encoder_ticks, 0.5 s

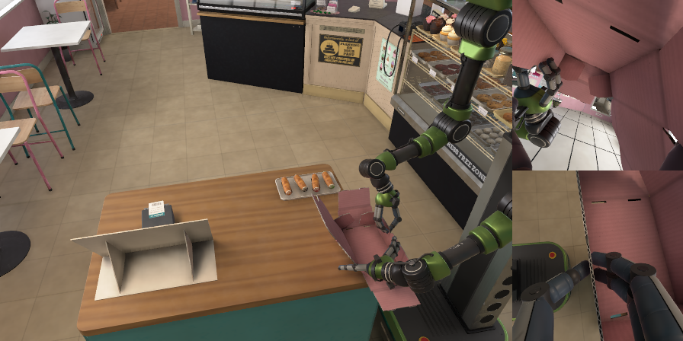R joints -12 -7 87 36 -105 1, 369 -23 58, 18 56 -81, 98 -6 18, 0, tips 0 -15 143, 12 -1 143, -12 -1 144. L joints 9 0 68 -114 52 -6, 474 76 70, -6 -91 -42, 94 8 -32, 126, tips 0 111 119, 12 -100 130, -12 -97 132. Torso joints 781. Base. Camera 943 877 1123, -9 -78 -62, -99 15 -4
1910,1970,3039,2452,857,2062,0,0,-15,143,12,-1,143,-12,-1,144,2146,2051,2822,752,2636,1983,126,0,111,119,12,-100,130,-12,-97,132,781,0,0,2048

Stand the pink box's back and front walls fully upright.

1909,1970,3037,2453,860,2064,0,0,9,130,12,-15,135,-12,-21,132,2157,2010,2869,760,2656,1999,126,0,108,120,12,-100,130,-12,-98,131,781,0,0,2048
